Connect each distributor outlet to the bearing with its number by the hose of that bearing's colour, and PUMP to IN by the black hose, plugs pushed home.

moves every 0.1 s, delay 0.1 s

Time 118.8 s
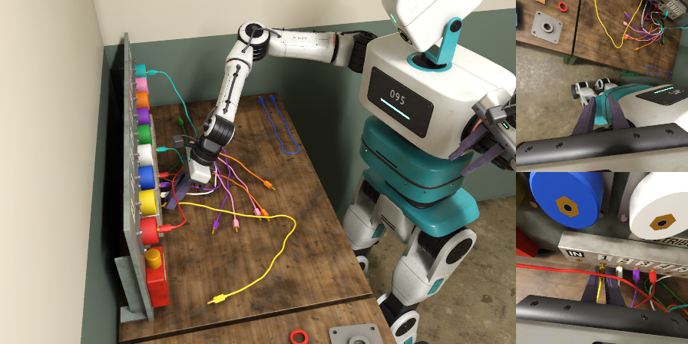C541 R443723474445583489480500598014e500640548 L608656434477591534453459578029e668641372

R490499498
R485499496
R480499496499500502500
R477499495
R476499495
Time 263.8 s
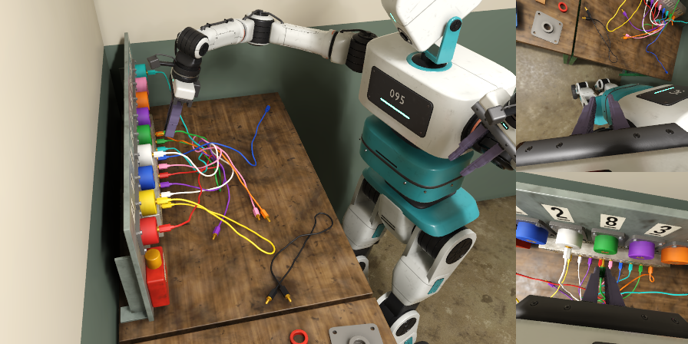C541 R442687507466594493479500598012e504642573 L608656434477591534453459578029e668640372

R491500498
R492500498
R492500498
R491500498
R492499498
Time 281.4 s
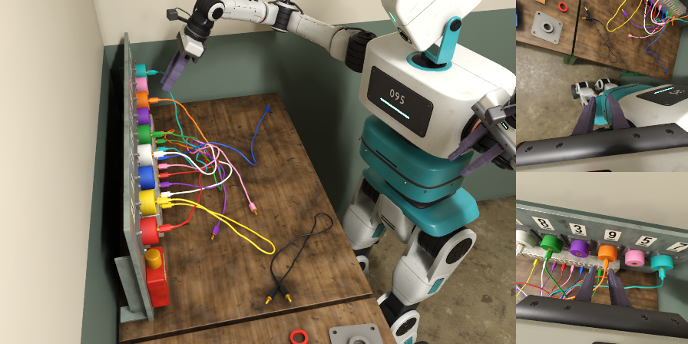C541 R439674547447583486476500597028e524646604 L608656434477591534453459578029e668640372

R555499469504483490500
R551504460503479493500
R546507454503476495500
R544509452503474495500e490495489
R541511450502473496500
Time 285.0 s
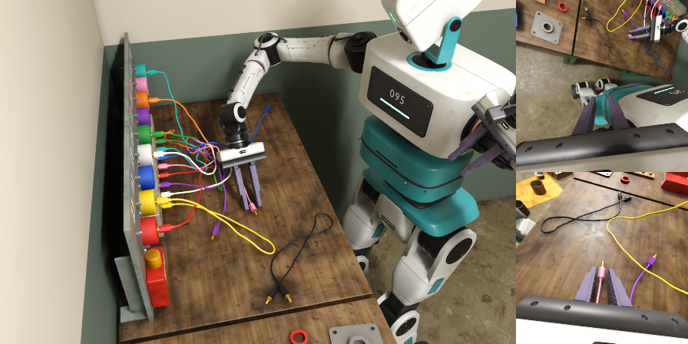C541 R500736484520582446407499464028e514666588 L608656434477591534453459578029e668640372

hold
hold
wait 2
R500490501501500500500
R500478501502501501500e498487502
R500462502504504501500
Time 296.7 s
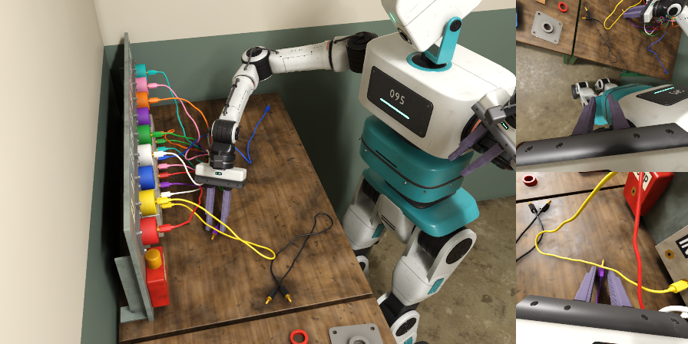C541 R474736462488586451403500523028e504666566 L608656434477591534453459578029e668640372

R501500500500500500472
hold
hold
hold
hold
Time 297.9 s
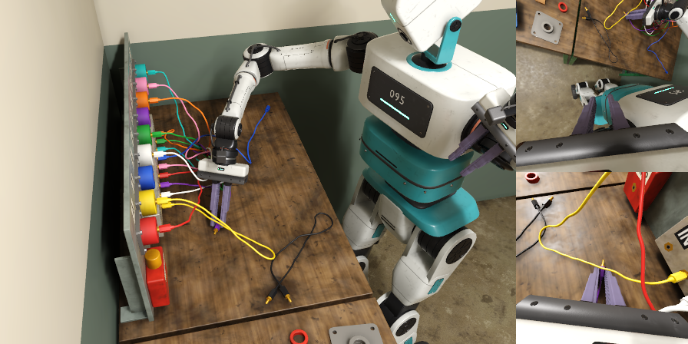C541 R476735468488586451403500523014e505666570 L608656434477591534453459578029e668640372

R518481547502502499500
R519470541503503498500e516478538
R517459533504505498500
R515453527504507498500
R513450524504510498500
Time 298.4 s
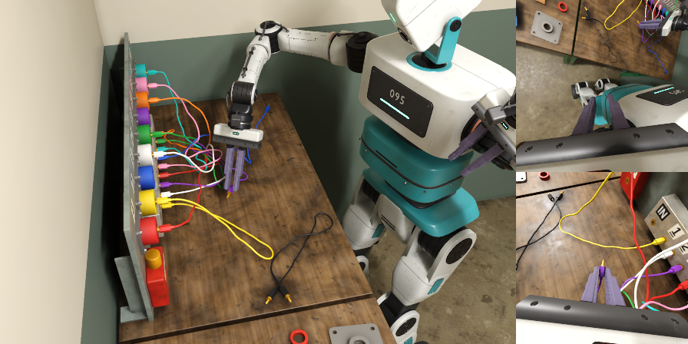C541 R486720490485588455405500530014e514657591 L608656434477591534453459578029e668640372

R510449524504512498500
R505450527503514498500
R498452531502517499500
R490455535501521499500
R483458538500524499500
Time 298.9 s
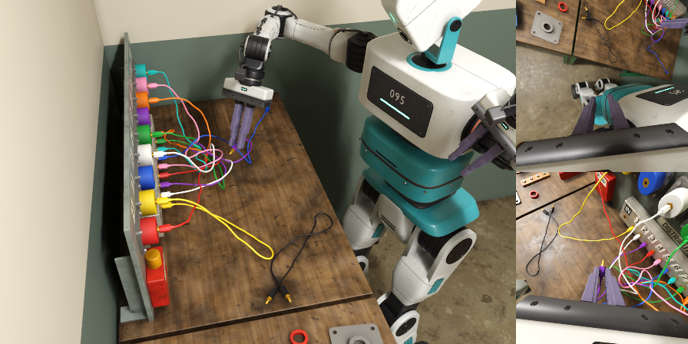C541 R488694505476590464416499554014e520649600 L608656434477591534453459578029e668640372

R475463540500526500500
R468470539500528501500
R458480535499528502500
R450491529498526503500e498497497
R446504519498522504500e494499494
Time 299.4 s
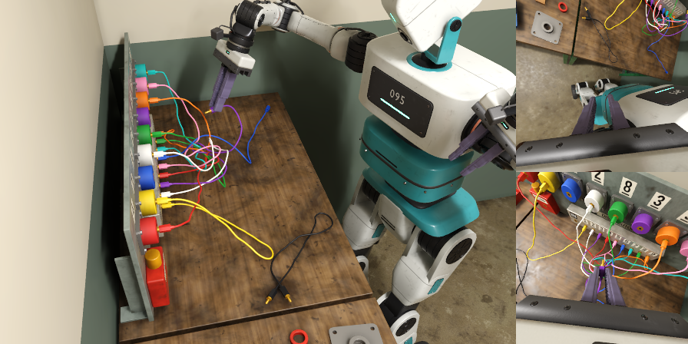C541 R471678525461590479452501588014e524646604 L608656434477591534453459578029e668640372

R445513510498519506500e489500488
R448517504499514505500
R454516500500509504500
R467513498500505503500
R480508497
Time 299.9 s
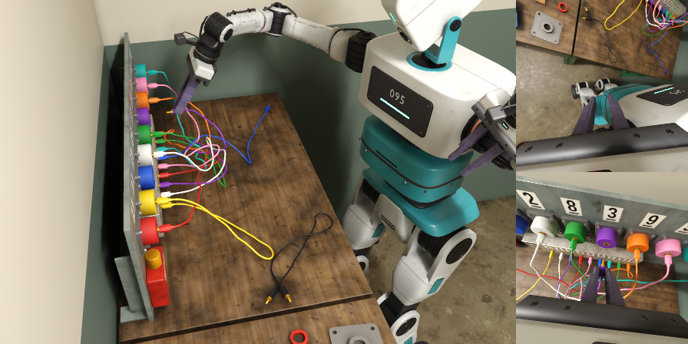C541 R444685530451587489479500598014e518646598 L608656434477591534453459578029e668640372

R491504497
hold
hold
R500500500500500500500
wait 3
R493500498500501500500
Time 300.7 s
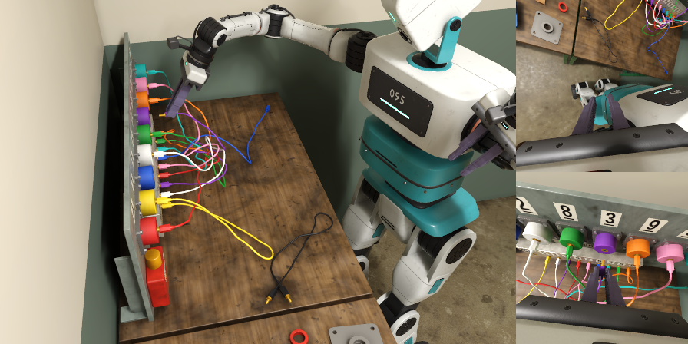C541 R441686529450586489479500598014e517647596 L608656434477591534453459578029e668640372

R487501497
R487501496
R490500498
R492499498
R492500499
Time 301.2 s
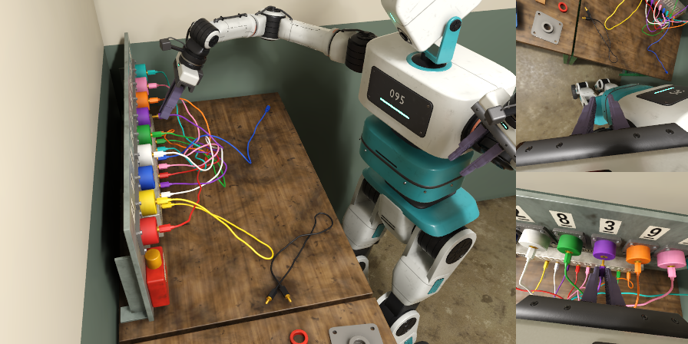C541 R436686528450586490480500598014e514647592 L608656434477591534453459578029e668640372

R492500498
R492500498
hold
R495500499
hold
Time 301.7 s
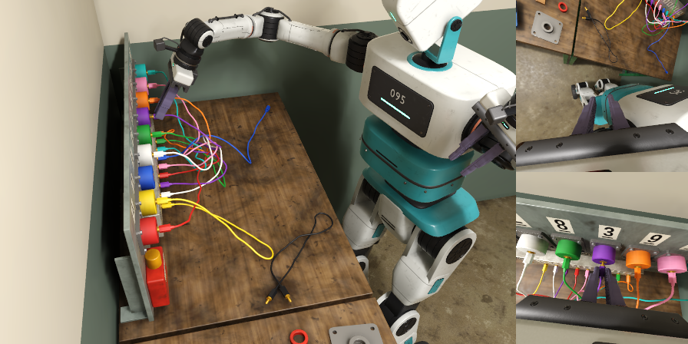C541 R433686527451586490480500598014e512647590 L608656434477591534453459578029e668640372

hold
R491499498
R486499497
R482499496
R479499496
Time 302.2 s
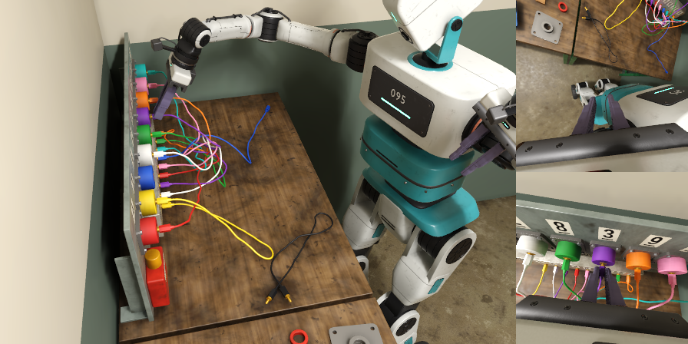C541 R432686527452587490480500598014e511647588 L609656434477591534453459578029e668640372

R480498496
R479498496
hold
hold
hold
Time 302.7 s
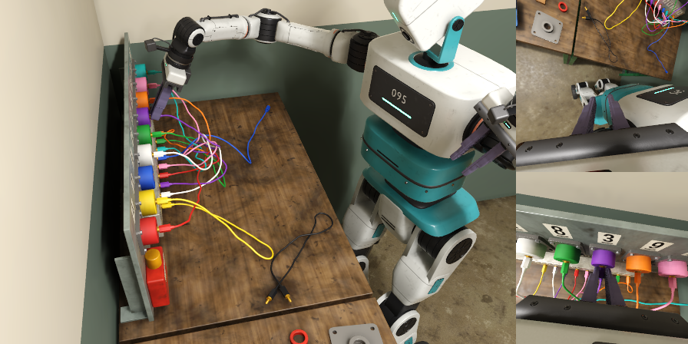C541 R430686527455589491480500598014e510646585 L609656434477591534453459578029e668640372

R489498498
R495499499
R499499500
R501499500499500504514
R501499500499500502500
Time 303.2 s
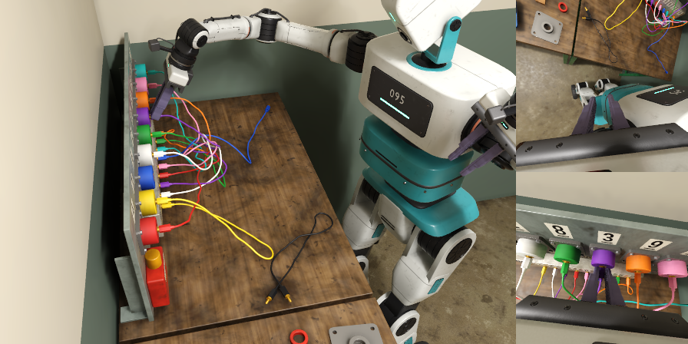C541 R430686527451587490480500598014e511647588 L608656434477591534453459578029e668640372

R501499500
hold
hold
hold
hold
hold
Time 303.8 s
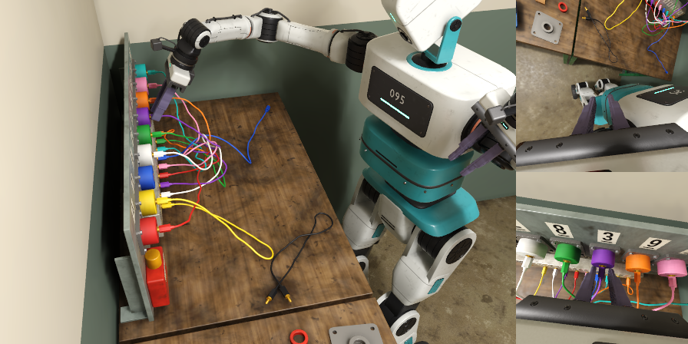C541 R430686527450586489480500598028e512647589 L608656434477591534453459578029e668640372

R505490501
R512480501
R525470497500497499500
R538467490501494498500e505486506
R547474479501489497500
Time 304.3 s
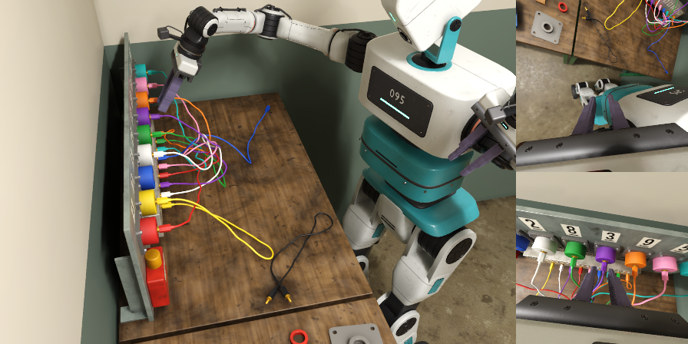C541 R438677526451586488477501597028e513645590 L608656434477591534453459578029e668640372

R550484467502484496500
R547494457502481496500
R544500451502480496500
R541504448501479497500
R538505447500478498500
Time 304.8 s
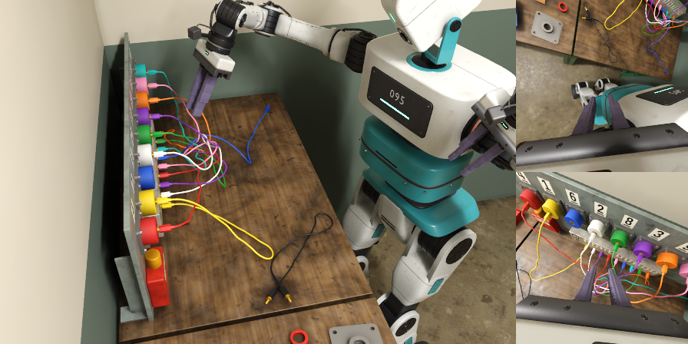C541 R465671502462589476445500584028e510641585 L608656434477591534453459578029e668640372

R536506446500477499500e488497474
R534507445500478499500e488496471
R533509444500478500500
R533511445500478500500
R532512446499477500500
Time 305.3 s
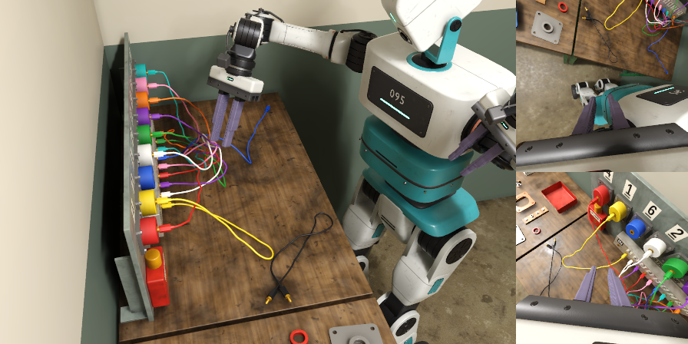C541 R482675475474590464418499557028e504640572 L608656434477591534453459578029e668640372

R532513446498477500500
R532517446498477500500
R531521447498477501500e497508462
R530525450497477501500 Le500500500
R529527452496477500500
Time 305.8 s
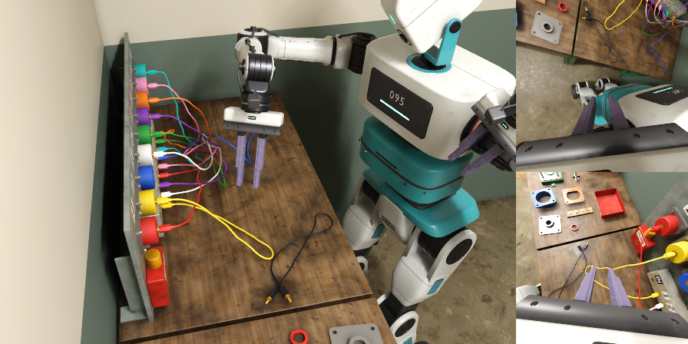C541 R499685446492589455401499517028e500645550 L608656434477591534453459578029e668641372

R528532454496477500500
R526539457495477500500
R523542460494477499500
R521545464494479499500
R518549469494481499500
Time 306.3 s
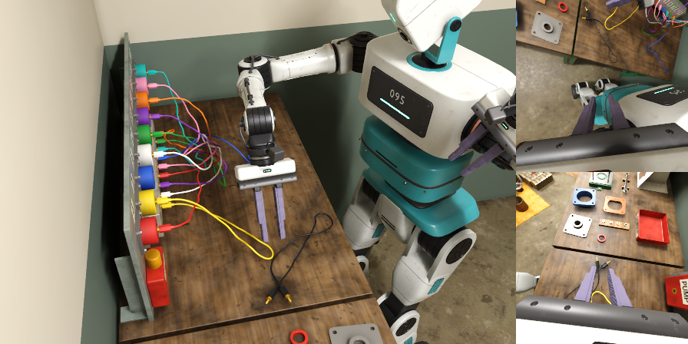C541 R513704422514585449404500474028e502656532 L608656434477591534453459578029e668640372

R515549476495484499500
R509540485496489499500
R504527493497494499500
R500513498
hold
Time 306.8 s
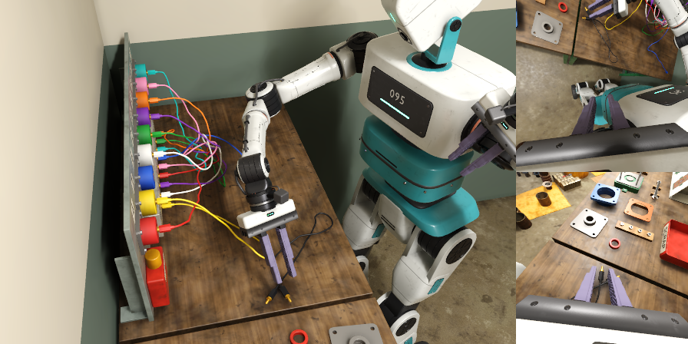C541 R519724413528581448412500453028e508671522 L608656434477591534453459578029e668640372

hold
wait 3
R503500496499500500495
R505502492
R505508491499500499500
R504514492
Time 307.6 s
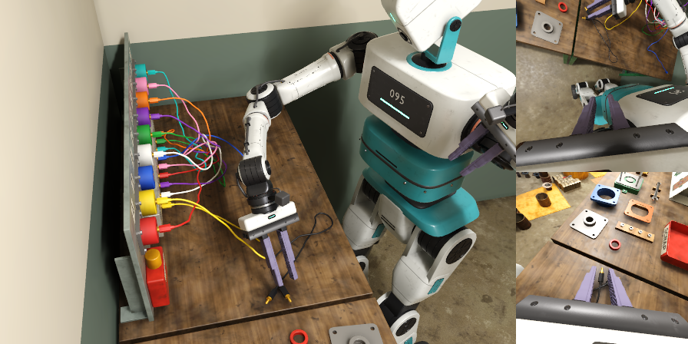C541 R520725411527580447412499453028e509672521 L608656434477591534453459578029e668640372

R503518495
R501519499
R498517503
R497514506e499504506
R496508507
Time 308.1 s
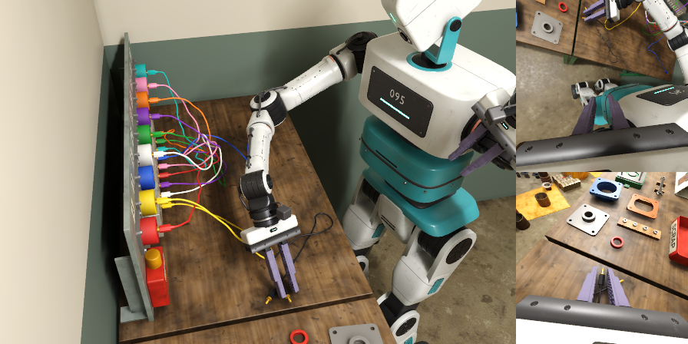C541 R521734409528580447412500453023e511677520 L608656434477591534453459578029e668640372

R496502506
R498501504
hold
hold
R500501501500500500477
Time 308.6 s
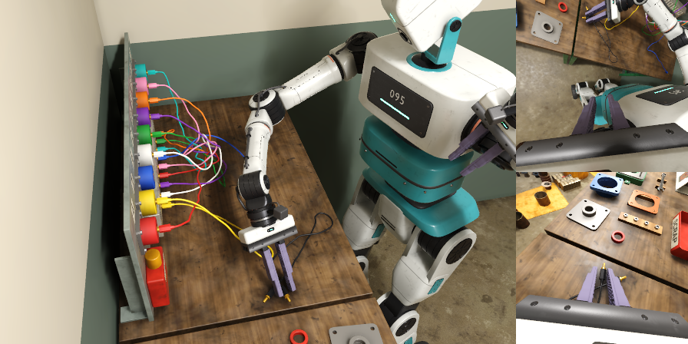C541 R520736411528580446412500453023e510677522 L608656434477591534453459578029e668640372

hold
hold
hold
hold
hold
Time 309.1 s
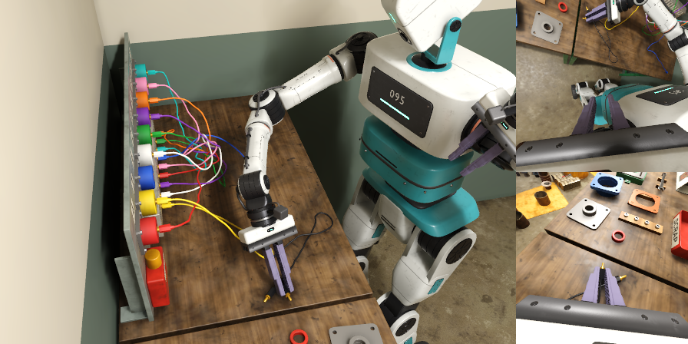C541 R520736412528580446412499453013e510678522 L608656434477591534453459578029e668641372

hold
hold
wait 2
R500499499
hold
hold
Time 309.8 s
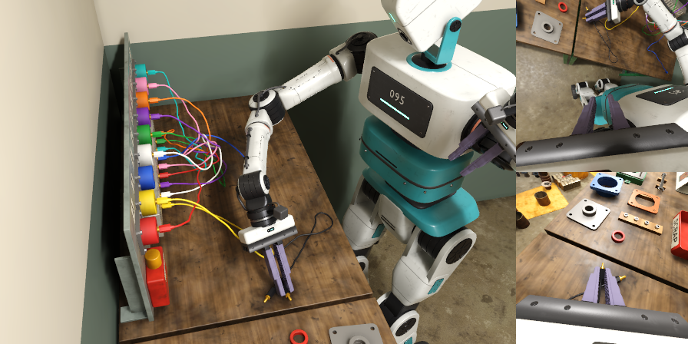C541 R520736412528580446412500453013e510677522 L608656434477591534453459578029e668641372

hold
R499490501501501500500
R499479503501504500500
R501466511502510501500
R504458520503516501500
R506460530503522501500
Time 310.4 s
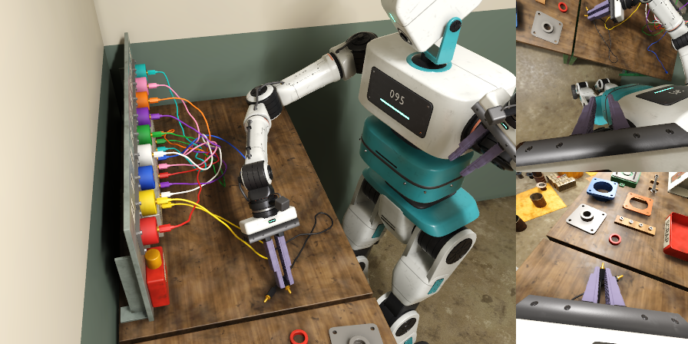C541 R520727414523581446408500460013e507673525 L608656434477591534453459578029e668641372

R507468537504526500500
R505476540504528499500
R502483540503528499500
R499489539503528499500e496489518
R496493539503529499500
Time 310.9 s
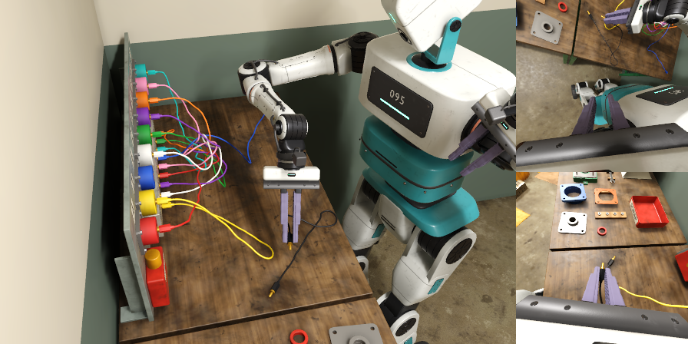C541 R522711433496584445400499506013e502663541 L608656434477591534453459578029e668641372

R493497539503529499500
R491499538502529499500
R489501536501529499500
R486502535501529499500
R481503532500529500500
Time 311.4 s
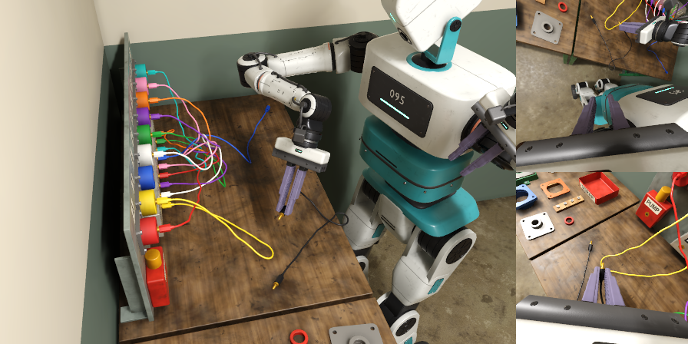C541 R519709453470585457418500557012e501662547 L608656434477591534453459578029e668641372

R477504528500528501500e500502503
R469505521499528502500e501501498
R460506514498528504500e501503496
R453508507498525505500e501505496
R447509501498521505500e501504496
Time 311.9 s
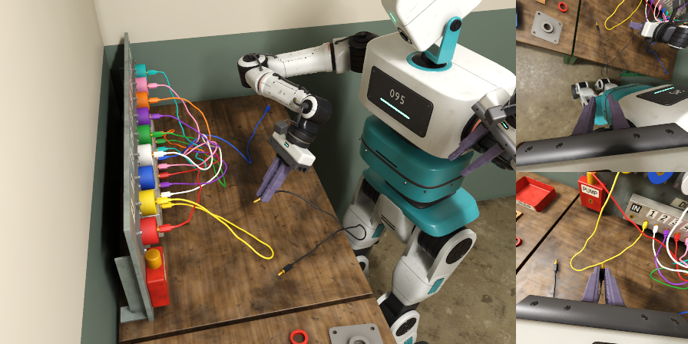C541 R503711467450583477458500591012e501663548 L608656434477591534453459578029e668640372

R444509496499513504500e500501500
R444509492499506503500e500500501
R445511489499502501500e500500501
R447513488e500500499
R452515489
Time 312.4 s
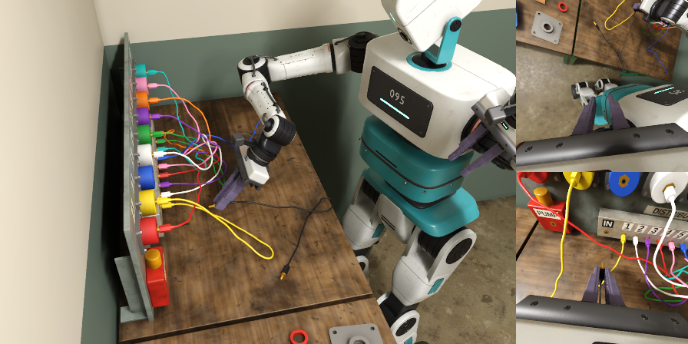C541 R471717464441580488480500598012e502664547 L608656434477591534453459578029e668640372

R458514490
R470510492499499501500
R481505494
R491502497
hold
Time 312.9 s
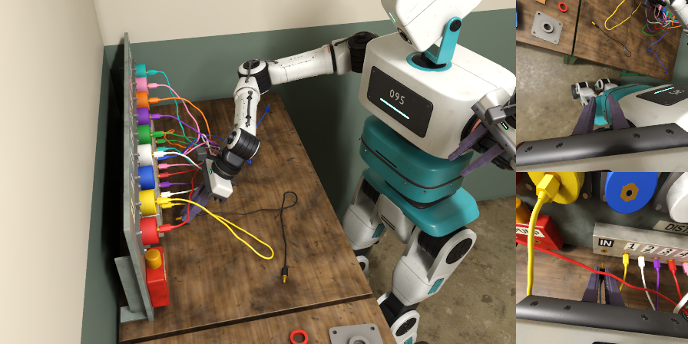C541 R454722461441580488480500598012e502666544 L608656434477591534453459578029e668640372

hold
hold
hold
R492500498
R484500496500501500500
R485499496
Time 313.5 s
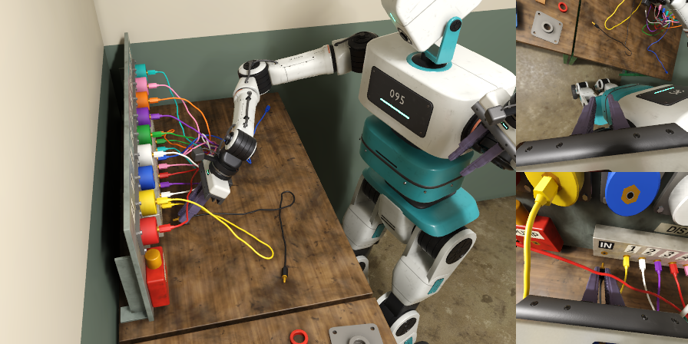C541 R452723460441580487479500598012e502666543 L608656434477591534453459578029e668640372

R490499497
R492500498
R492500498
R492500498
R492500498
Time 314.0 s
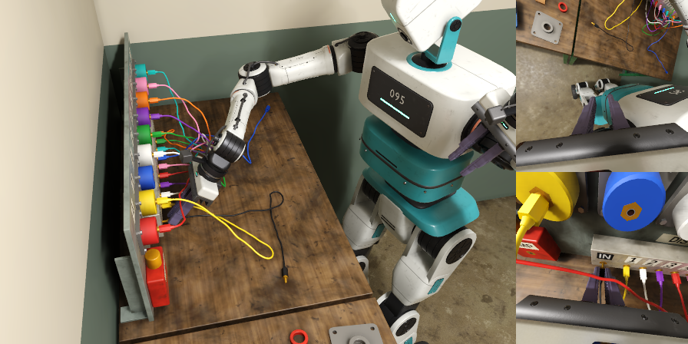C541 R446722459441580488480501598012e502666541 L608656434477591534453459578029e668640372

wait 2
R496499499
hold
R495499499
R490499497
R485498496
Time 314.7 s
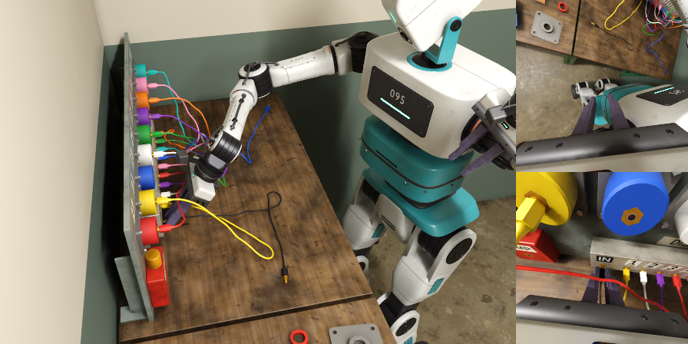C541 R445723459442580488480500598012e502665539 L608656434477591534453459578029e668640372

R482498496
R477497495e499493493
R475497494e500496495
R474497494e500499496
hold
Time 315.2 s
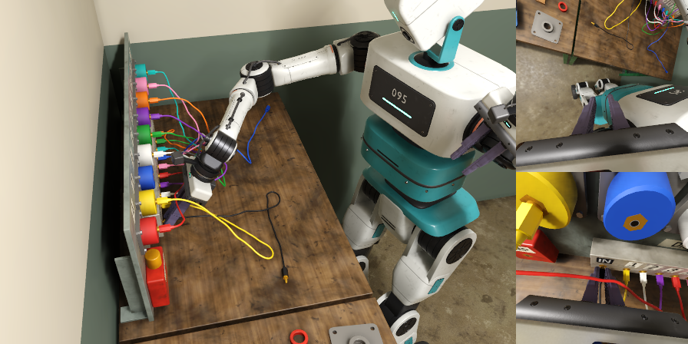C541 R444723458445583490480499598013e503664537 L609656434477591533453459578029e668640372

hold
R484497496
R493498498
R498499499497499509500
R500499499497499510500
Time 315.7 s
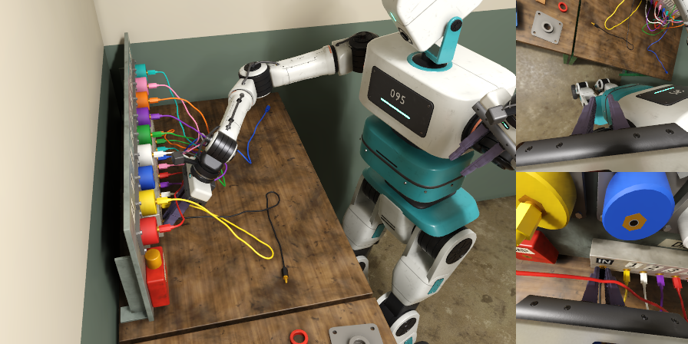C541 R444723458443581489481500598012e502664538 L608656434477591534453459578029e668640372

R499499499498500507500
R498498499
R494497498
R490497497
R485497496499499502500
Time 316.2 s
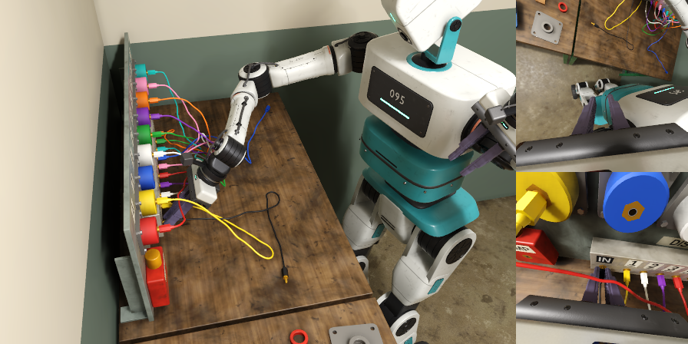C541 R444723458436576488481500598012e502666540 L608656434477591534453459578029e668640372

R482497496
R482497496
R482497496
hold
hold
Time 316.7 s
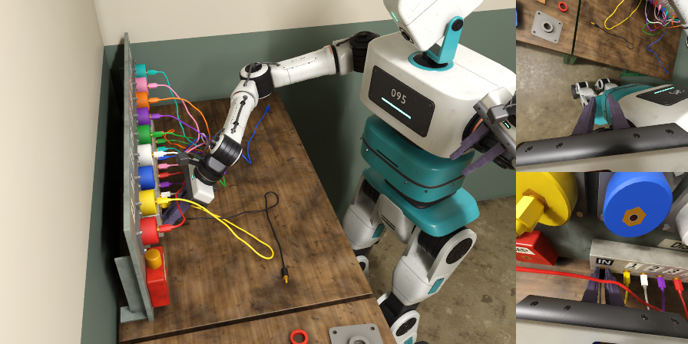C541 R443723458438578488480499598012e503666539 L609656434477591533453459578029e668640372

R489497497
R495498498
R498498499
R501498499498500503516
hold
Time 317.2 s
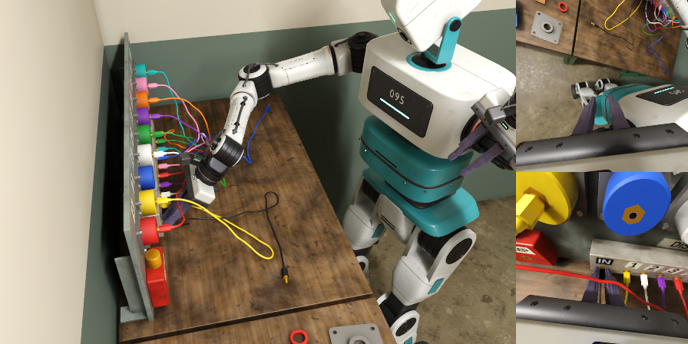C541 R443723458437576487480500598012e502666540 L608656434477591534453459578029e668640372

R501498499
hold
hold
hold
R500500501
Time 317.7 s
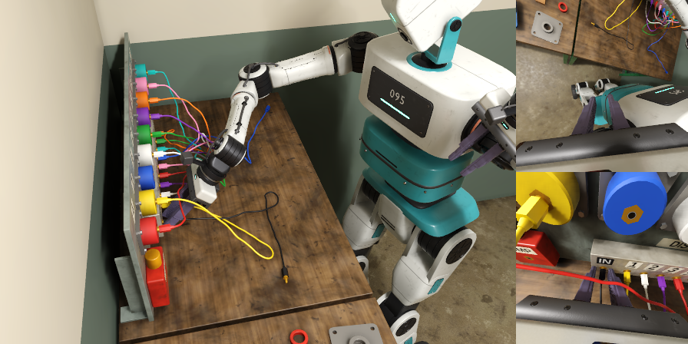C541 R443723458436575486480501598028e502667541 L608656434477591534453459578029e668640372

R500500500
hold
R501501500500500500493
R505501501
R510502503e499498503
R513503503501500499500
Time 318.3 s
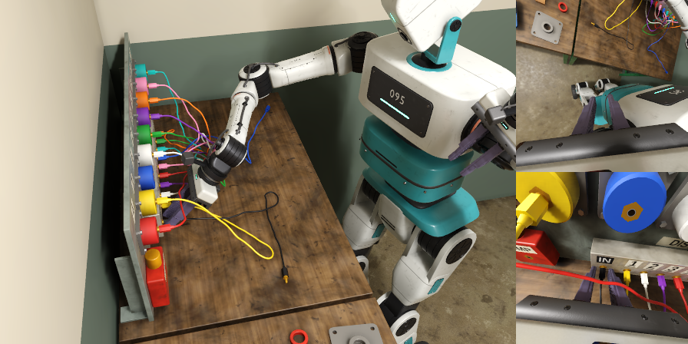C541 R444723458435575486480501598022e502667541 L608656434477591534453459578029e668640372

R515503503
R514503503500499499500
R511503503500499499500
R506501502
hold
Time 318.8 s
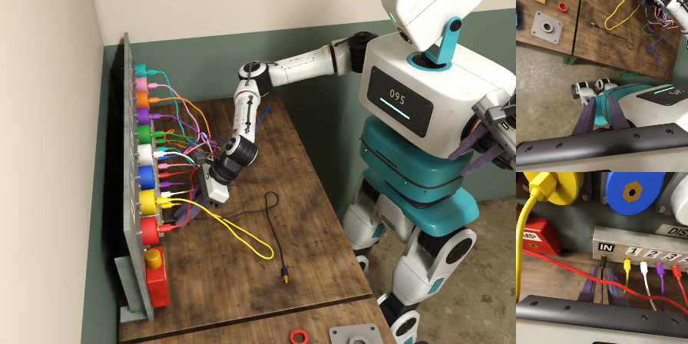C541 R451724460436576486479500598021e502667544 L608656434477591534453459578029e668640372

hold
R500500500500500500487
hold
hold
hold
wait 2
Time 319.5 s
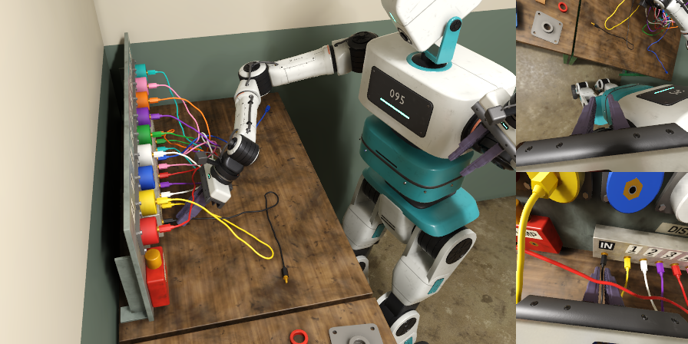C541 R452724460437576486479500598007e502667544 L608656434477591534453459578029e668640372

hold
hold
R494500499
R489500498500500502500
R488499497
R488500497499500503500
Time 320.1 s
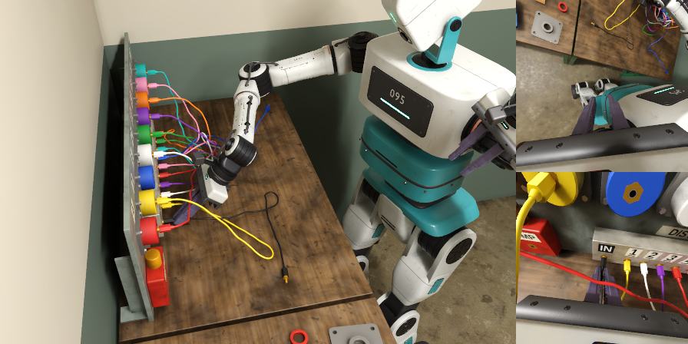C541 R450724460436575486479500598008e502667543 L608656434477591534453459578029e668640372

R485499497
R483499497499500503500
R482498497
hold
R482498497498500504500
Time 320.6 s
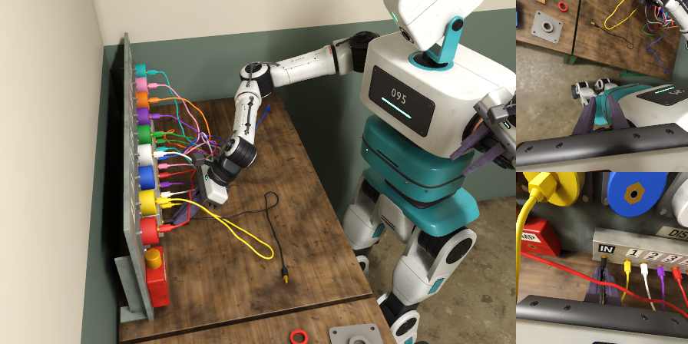C541 R450724459436575487479500598008e503667542 L609656434477591534453459578029e668640372

hold
hold
R488499498499500501500
R494500499500500500500
R497502500500500499500
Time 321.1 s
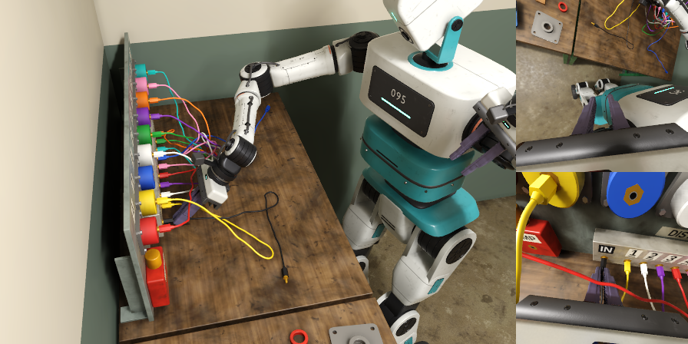C541 R450724459436576487480500598007e502667542 L608656434477591534453459578029e668640372

R500501500499500499521
R500501500
hold
hold
hold
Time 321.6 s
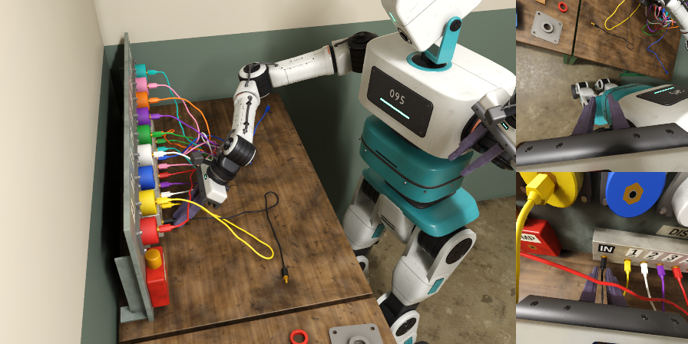C541 R450724459437576486480501598027e502667543 L608656434477591534453459578029e668640372

hold
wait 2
R507492502e498493503
R515483504
R530476506501499499500
R544475509501497497500
